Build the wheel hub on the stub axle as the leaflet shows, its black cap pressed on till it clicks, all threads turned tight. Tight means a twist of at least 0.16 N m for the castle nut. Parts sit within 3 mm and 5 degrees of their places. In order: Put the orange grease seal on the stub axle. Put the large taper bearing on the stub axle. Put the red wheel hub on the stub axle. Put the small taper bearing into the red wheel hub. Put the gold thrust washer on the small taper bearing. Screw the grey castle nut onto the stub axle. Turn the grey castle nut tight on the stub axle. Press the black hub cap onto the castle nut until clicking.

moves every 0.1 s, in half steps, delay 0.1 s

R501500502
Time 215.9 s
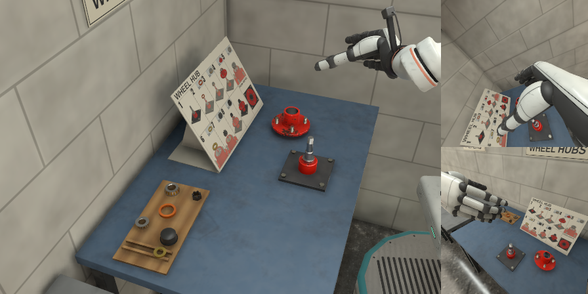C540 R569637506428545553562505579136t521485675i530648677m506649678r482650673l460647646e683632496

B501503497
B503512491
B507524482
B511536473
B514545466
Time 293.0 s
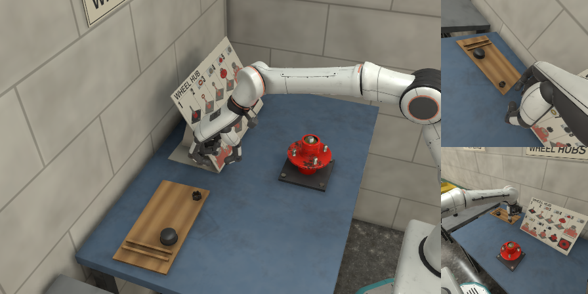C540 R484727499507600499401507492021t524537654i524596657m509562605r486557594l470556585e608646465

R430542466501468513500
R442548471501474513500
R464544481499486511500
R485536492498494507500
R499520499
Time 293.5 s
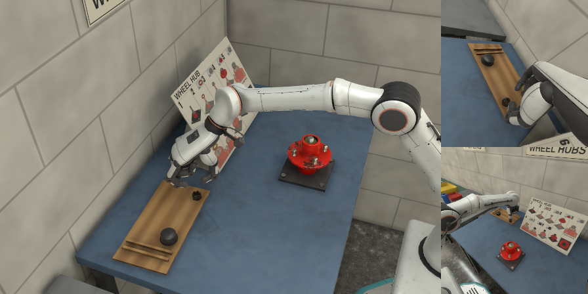C540 R473738494501600500403501476021t524537654i524596657m509562605r486557594l470556585e597654467

R503508500
hold
hold
R501498501500500500500
hold
R504508502
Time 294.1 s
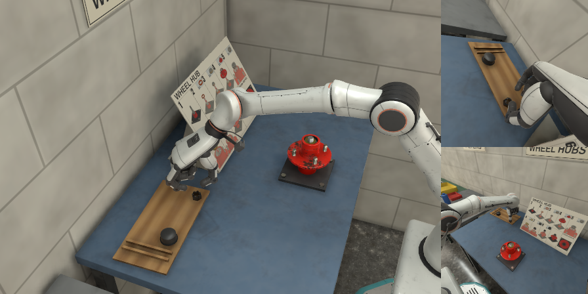C540 R473739494500600500403500476021t524537654i524596657m509562605r486557594l470556585e597655468

R508520503500498500500
R507532505500496500500
R505540503
R504536502
R503526500
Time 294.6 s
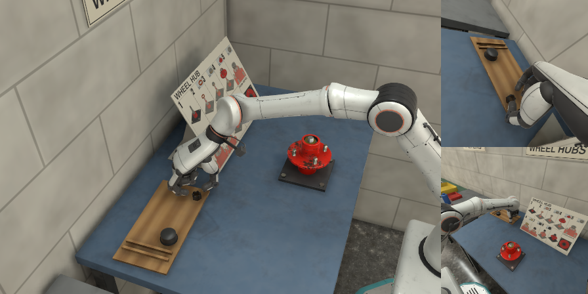C540 R474747494500600500404500474021t524537654i524596657m509562605r486557594l470556585e596656469

R503512500
hold
hold
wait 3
R503496500
hold
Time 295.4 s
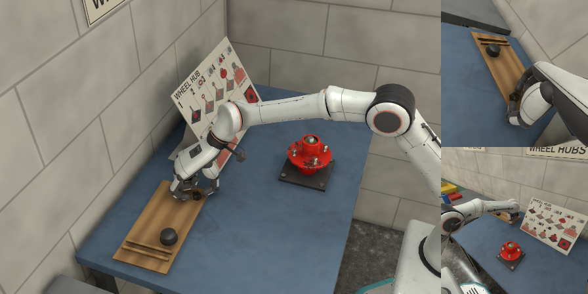C540 R474750494500600500403500474021t524537654i524596657m509562605r486557594l470556585e596656469

hold
hold
Rt500504501i500496500
Rt500505501i500495500
Rt500504500i500495500
Ri501495500
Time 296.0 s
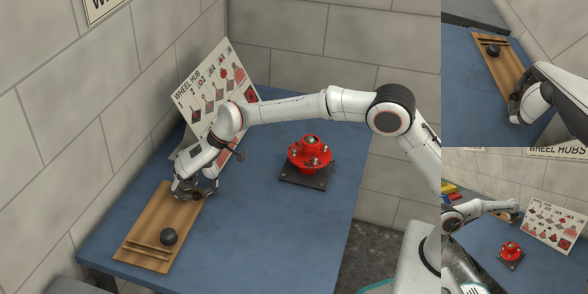C540 R474750494500600500403500474014t524541655i524592657m509562605r486557594l470556585e596656469

Rt500501500i501495500
Rt500502500i501495500
Rt500503500i500495500
Rt500500499i500498499
Rt501502498i501496497m500500498r500501498l500500498
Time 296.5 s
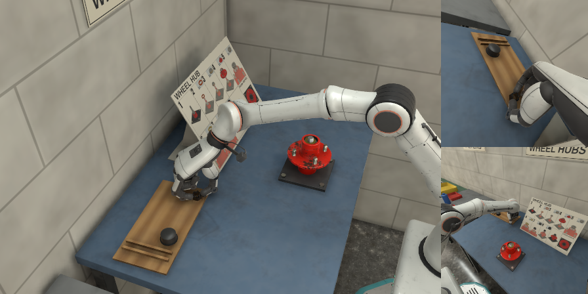C540 R474750494500600500403500474011t524543655i525587657m509562605r486557594l470556585e596656469

Rt501506497i501494496m500499495r500500496l500500496
Ri501494497r500500496l501500496
Rt501508498i501493498m500500495r500500496l501501496
R501494501m500500495r500500496l501501496
R501476501r500500496
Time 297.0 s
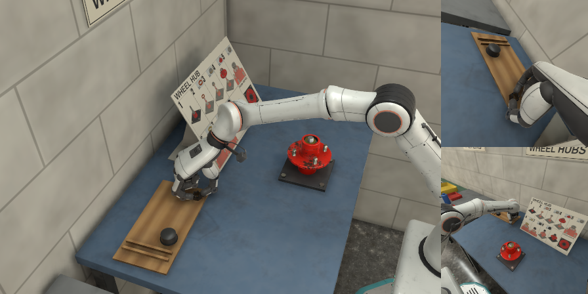C540 R474750494500600500403500474009t525544654i525586656m509561598r486557588l470557579e596656469

R503454500m500500496r499501496l500501497
R513428502500496500500m500500496r499501496l500501497
R525416507500492500500
R549416516500486500500m500501496r500501497l500501497
R574430523499478499500
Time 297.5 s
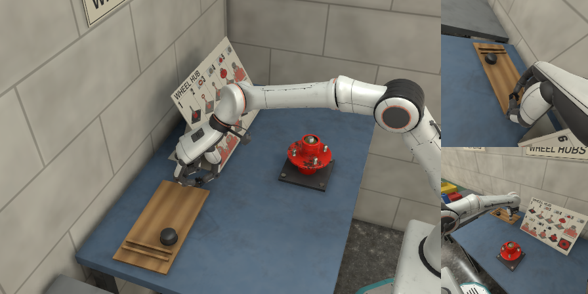C540 R479732496500600501405500468009t525544654i525586657m509561592r486558582l470558574e602651468

R592446528497474500500
R599458530499472499500m500502498r499502498l500501499
R603464531499470499500
R600464531497468497500
R602464533499468496500r500502499
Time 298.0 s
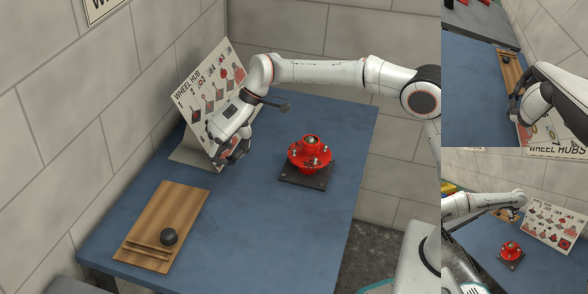C540 R508719505498600501419499442010t525544654i525586657m509564589r485560580l469560572e616643469

R600466531499470496500
R599466530497470497500
R602466530498470494500
R602466530498470494500
R600466531499470496500
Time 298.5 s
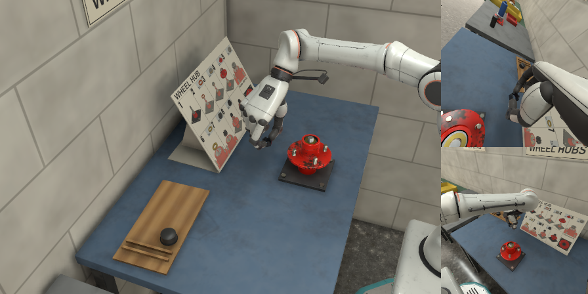C540 R535710513498600501438499421010t525544654i525586657m509564589r486561579l469560572e626639470

R602466533499470496500
R600466531499470496500
R595476528498472494500
R581488525498474494500
R554510516498482494500
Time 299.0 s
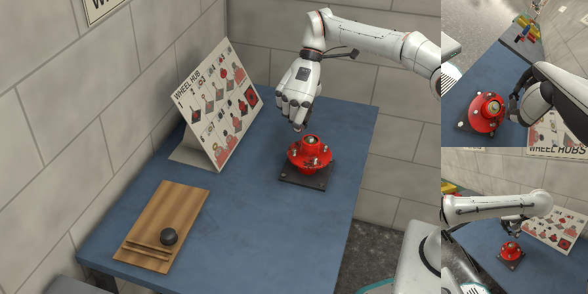C540 R558704521498600501459500409010t525544654i525586657m509564589r486561579l469560572e632638471

R524524506
R508522500
hold
hold
hold
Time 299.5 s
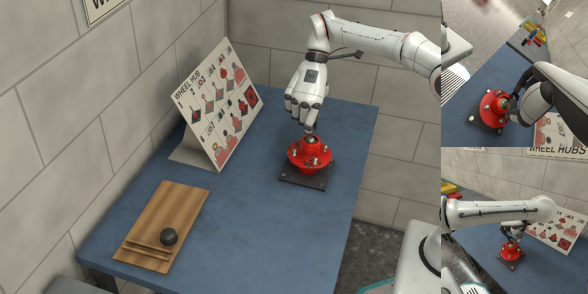C540 R561708521500600500461500408010t525544654i525586657m509564589r486561579l469560572e631639472

R501516501
R504532504
R507538505
R505534503
R503524500
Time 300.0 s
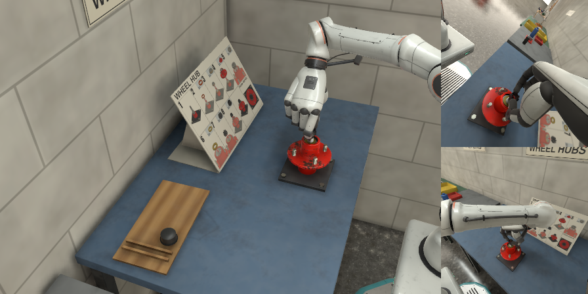C540 R562715523500600499461500408010t525544654i525586657m509564589r486561579l469560572e631639473

R503516500
R501512499
R501510499
R501504499
hold
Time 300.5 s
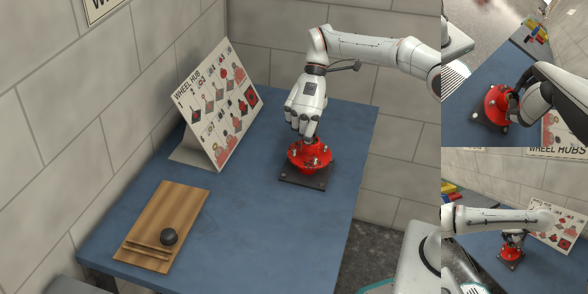C540 R562719523500600500461500408010t525543654i525586657m509564589r486561579l469560572e630639474

hold
R501500499500514500500
R501500499501534499500
R503500500501562499500
R503500500503584500500
R503500500501594501500
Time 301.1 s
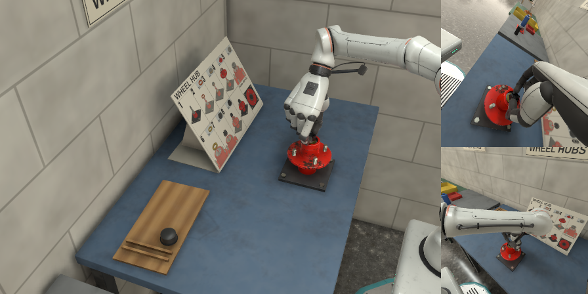C540 R562719523501600499433501426010t525544654i525586656m509564589r486561579l469560572e638635465

R504500499503594503500
R504502499504588502500
R504502499503578500500
R504502499503572500500
R504502499504564502500
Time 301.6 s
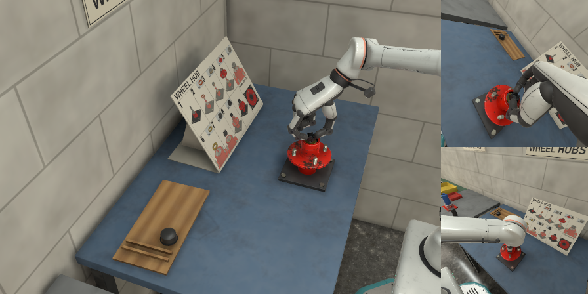C540 R562718523501600498400501498010t524544654i525586656m509564589r486561579l469560572e652631445

R504502499506556500500
R504504499504548499500
R506504498501548499500
R506504498501548499500
R506504498503546497500
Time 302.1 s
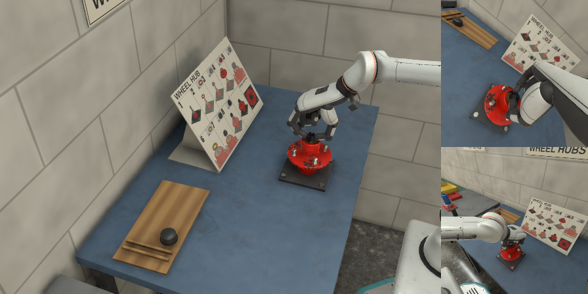C540 R562718523500600499412500548010t525544654i525587657m509564589r486561579l469560572e660632435

R504504499503544497500
R504504499501544499500t499506498i501491497
R506504498501544499500
R506504498500544497500
R507506499500548497500
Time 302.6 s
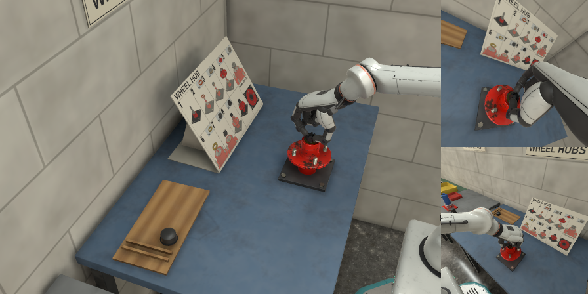C540 R562718523499600500439500579010t524545654i525587657m509564589r486561579l469560572e664633435

R507506499502552496500
R507504499502552496500
R507504499500558497500
R507504499500574497500
R506504498500586497500
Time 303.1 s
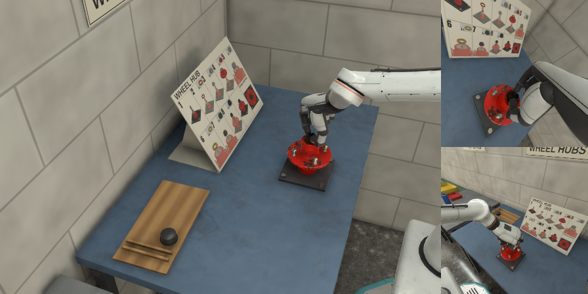C540 R563718523499600500487500599010t524545654i525587657m509564589r486561579l469560572e658632441

R504504499500594497500
R503504497500600497500
R503502497500604497500
R503502497499604496500
R502502496497606497500
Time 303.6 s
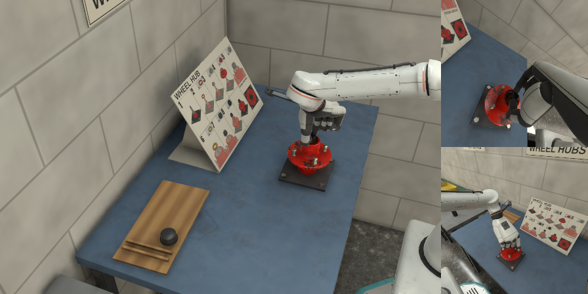C540 R563718523499600501571500571010t524543655i525586657m509564589r486561579l469560572e633634453

R500502497497608497500
R500502497499606499500
R499502499499606499500
R499502499497606500500
R499502499499604501500
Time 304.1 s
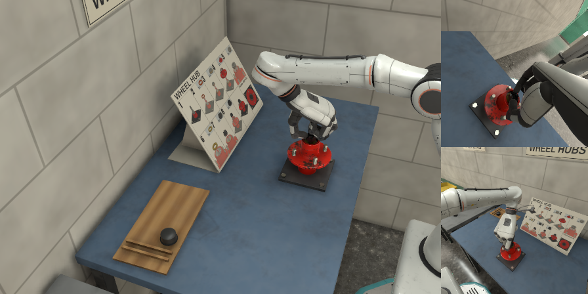C540 R563719522500600501597500478010t523543655i525586657m509564589r486561579l469560572e614644470

R499502499499596501500
R500502500497586500500
R500500500499584501500
R500500500499580501500
R500500500499576501500
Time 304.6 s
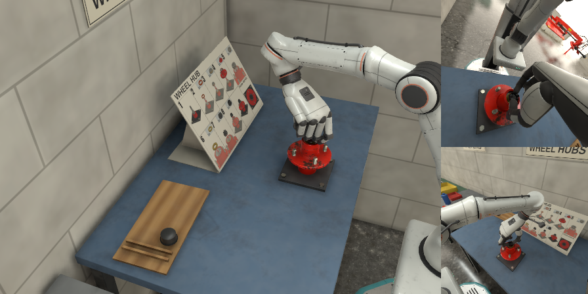C540 R562719522501600501540500408010t523543654i525586657m509564589r486561579l469560572e617646479

R500496500500562503500
R503490500500532503500
R503486500
R501488499
Rt502507497
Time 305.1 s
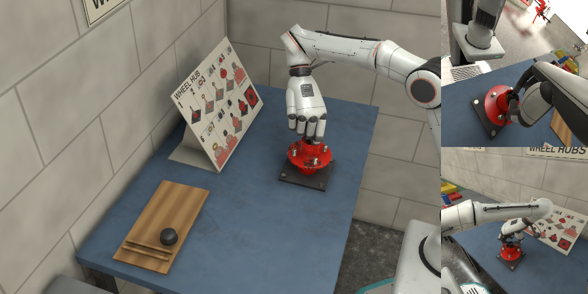C540 R562718522501600500513500401010t523544655i525586657m509564589r486561579l469560572e621644479

hold
R501498499
Rt501504499i501496498
Rt500501500i500499500
R501498499501496501500t500499500i500501500
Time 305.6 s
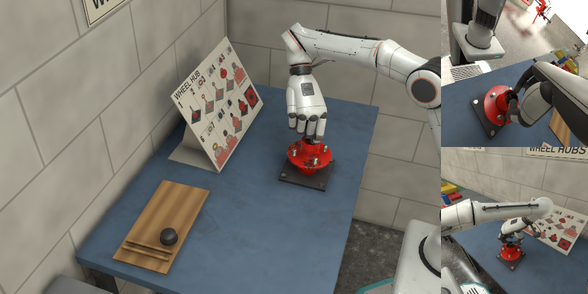C540 R562717522501600500513500401010t523544655i525586657m509564589r486561579l469560572e621644479

R501498499501492501500t500498500i500502500
R503498497500478500500t500497500i500502500
R504500499500452500500t500497500i500503500
R501500499500434500500t500494500i499508500m500499505r500499502l500499502
R501500499499426499500t500497500i499507499m500499508r500497509l501497507
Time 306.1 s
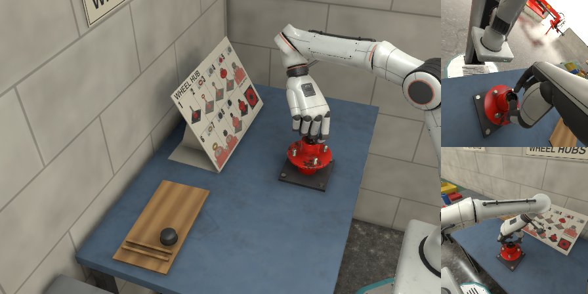C540 R562717522499600500545501411017t523539655i525591657m509564590r486561580l469559573e617646478

R501502499500424497500i499504499m500499508r500498506l501498505
R503502497501420499500t501501500m500500509r500496506l501498507
R504502496501410499500m500500508r500497505l500500504
R504502499501400499500m499499506l500500504
R504502499500394497500r500500503l501500502
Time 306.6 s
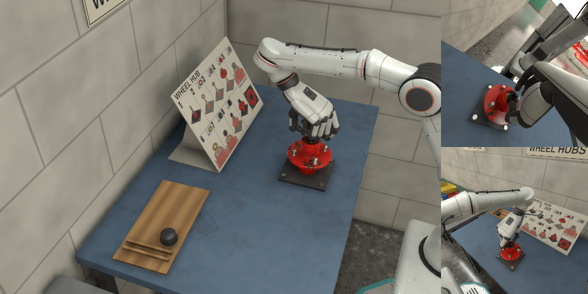C540 R563718522499600500598501482019t524538655i524595657m509562604r486556591l469557582e615643469

R504498499501396499500m500500502r500501502
R504498502501396499500m500500501r500501502l501499501
R504498502500394500500r500501502l500499501
R503500500501394501500l500499501
R503498500501394501500
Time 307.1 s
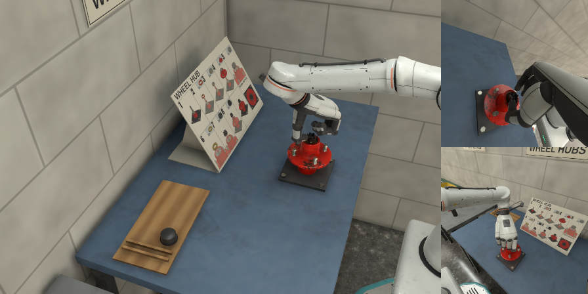C540 R563718523501600499575500566019t524538655i524595657m509562605r486557593l469555584e633634454

R503498500501398501500
R503500503500400503500
R503500500501402504500
R500500500501404504500
R500498500501416504500
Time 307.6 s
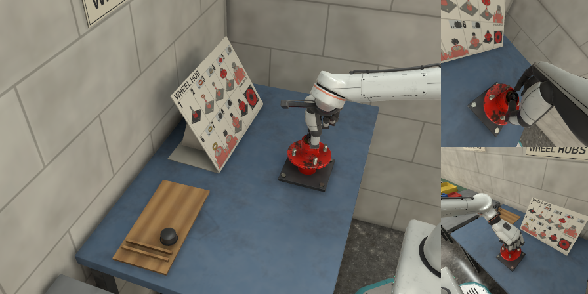C540 R563718523502600499482501598019t524538655i524595657m509562605r486557594l469555584e658632441

R501498501501434504500
R501498499500448506500
R500498500498450504500
R501498501500452503500
R501498501500454503500
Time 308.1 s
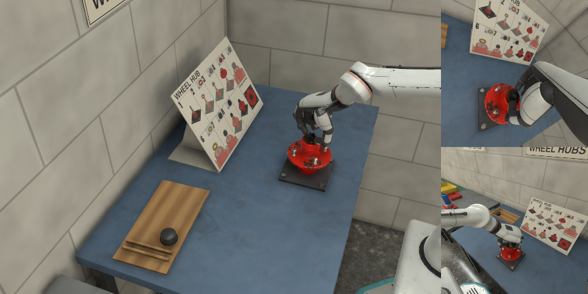C540 R563718523502600500440501580019t524538655i524595657m509562605r486557594l469555584e664633435

R500498500498456504500
R499498501498456504500
R499498501500456503500
R499498501500456503500
R500500500497454503500
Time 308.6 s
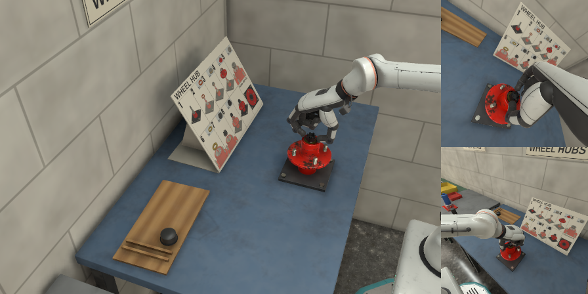C540 R563718523501600501412501548019t524538655i524595657m509562605r486557594l469555584e660632435

R500500500497452503500
R499498501498452504500
R499498501499448501500
R499500501499440501500
R499500501497434503500
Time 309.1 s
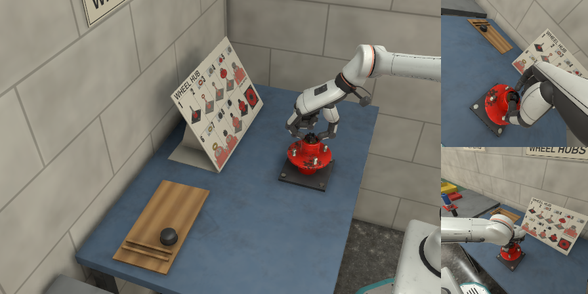C540 R562718523500600502400500500019t524538655i524595657m509562605r486557594l469555584e652631444

R500500500496426501500
R500500500497416500500
R500500500497420500500
R500500500496452498500
R500500500496486498500
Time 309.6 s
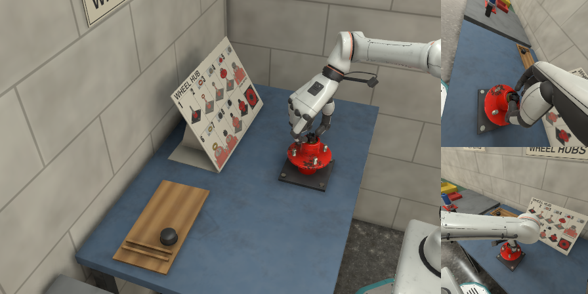C540 R562719523499600501420500440019t524538655i524595657m509562605r486557594l469555584e641634462

hold
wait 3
R501500499
hold
R503500497
hold
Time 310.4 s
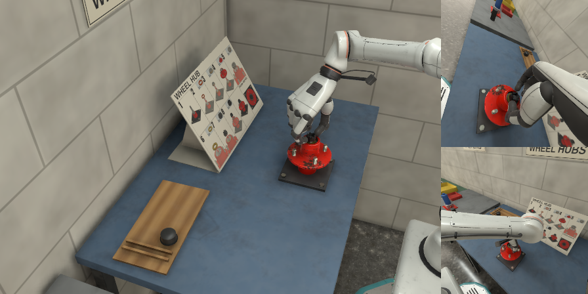C540 R562719523500600500420500439019t524538655i524595657m509562605r486557594l469555584e640634462

hold
Ri500499500
Rt500506500i501494500
Rt500512500i501488500
Ri501488500
R499500499500502500500t500497499i500500499
R499500499500504500500t501500497i501499497m500500498r500501498l501501499
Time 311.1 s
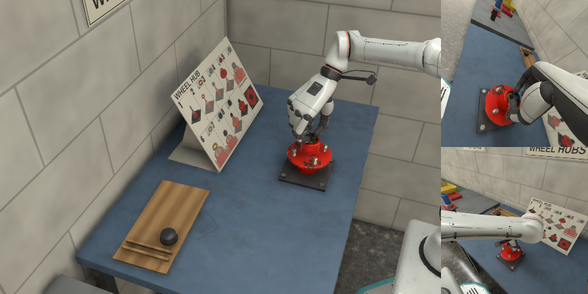C540 R562719523500600500420500440009t524544656i525587658m509561605r486557594l469555584e641634462

R499500499500512500500t501505496i501495496m500500495r500500496l501501496
R501500499501542499500t501508496i501493496r500500496
R501498499501574499500m500500495r500500496l501501496
R503498500503582500500t501511497i501491497m500500496r500500496l501501497
R504498499503574500500m500500496r500501496l501501497
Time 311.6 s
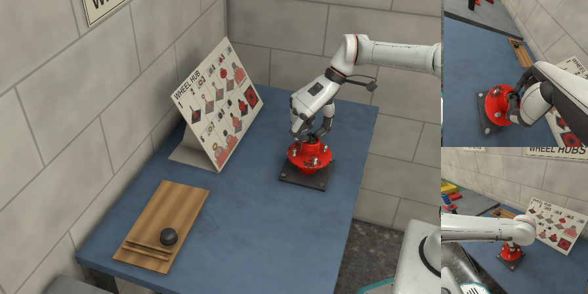C540 R562719523501600499403501474010t524543653i525587655m509562599r486557588l470557579e648632451

R504500499503570500500t501510498m500500496r500501496l500501497
R504500499503564500500i502490496m500500496r500501496l500501497
R504502499503556500500m500500496r499501496l500501497
R504502499503548500500m500501496r499501496l500501497
R504504499503546497500
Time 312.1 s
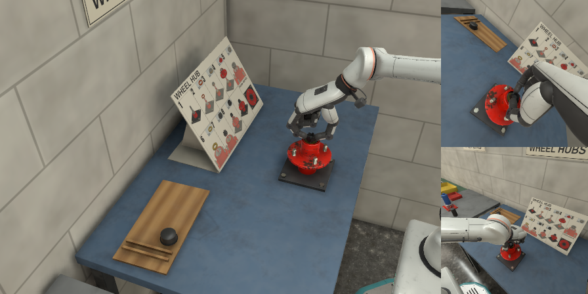C540 R562719523500600499407500537009t525545654i525588656m509562591r486558581l469559574e658632437

R504504499503546497500m500502498r500502498
R504504499501546499500
R504504499501544499500
R504504499501544499500
R507504499500544497500
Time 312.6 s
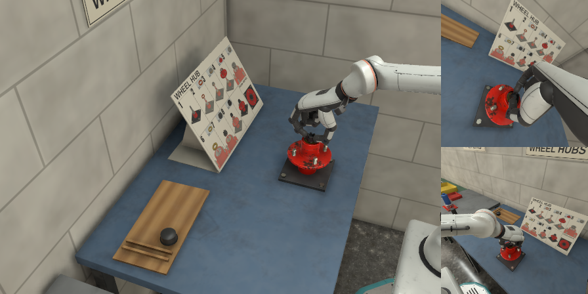C540 R562718523499600500431500572009t525545654i525588656m509564589r486560580l469559573e663633434

R507504499500546497500
R506504500502548496500
R507504499502552496500
R507504499500554497500
R507502499501564499500
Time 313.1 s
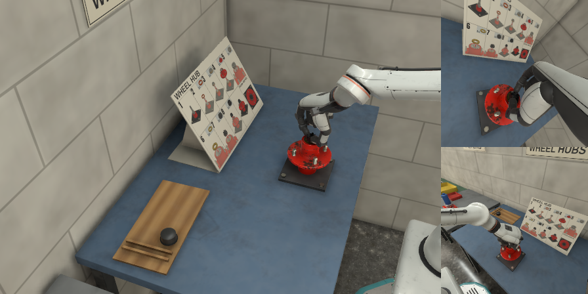C540 R562718523499600500466500594009t526545654i525588656m509564589r486560580l469559573e662632438

R507502499500582497500t498507497r499501499
R504502499500596497500
R504502499502600496500
R504502499499600496500
R503502497497604497500
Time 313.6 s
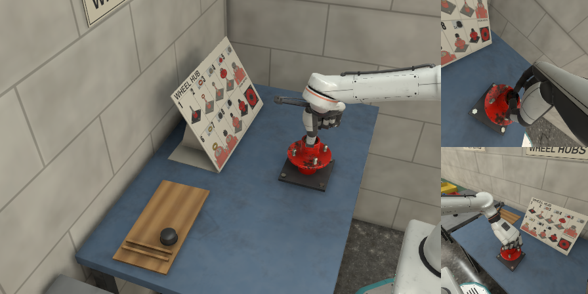C540 R563719523499600501547500588010t525544654i526586656m509564589r485560579l469559573e641632449

R503500497499604496500
R502500496499604496500
R500502497499604499500
R500502497497606500500
R500500497497606500500
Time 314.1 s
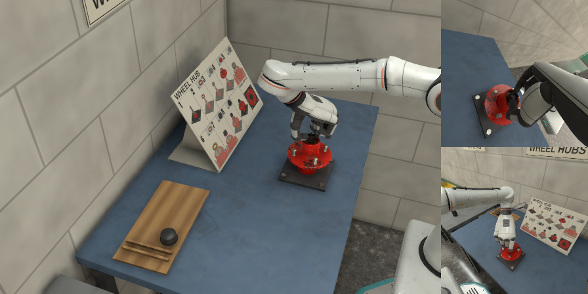C540 R563719522500600501600500509010t524543654i526586656m509564589r485560579l469559573e618641465

R499500499497604500500t501510496
R500500500497602500500
R500500500499594501500
R501500499499586501500
R501498499499580501500
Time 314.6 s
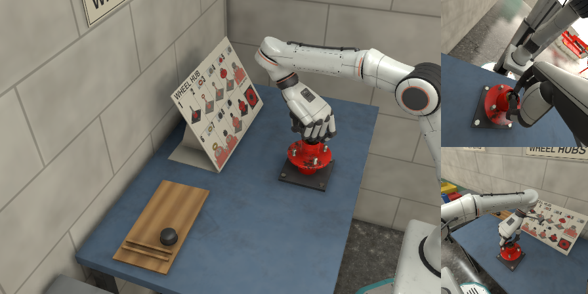C540 R562719522501600501566500425010t524543654i526586656m509564589r485560579l469559573e615646477

R501498499499576501500
R501498499500574503500
R501498499500550503500
R503498497500520503500
R503498497
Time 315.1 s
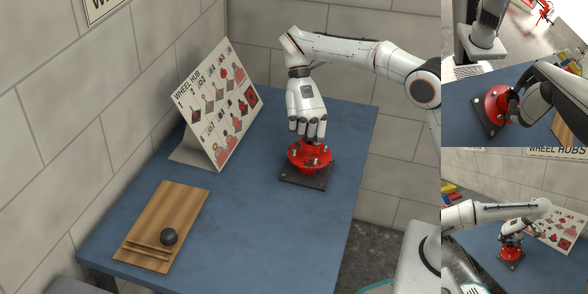C540 R562719522501600500513500401010t523543654i526586656m509564589r485560579l469559573e621644479

hold
Rt501509497i501493496
Rt501504499i501497499
R503498497500498500500t500499500i500501500l500500501
R503498497500494500500t500499500l500500501
R501498499500488500500t500498500i499502500l501500500
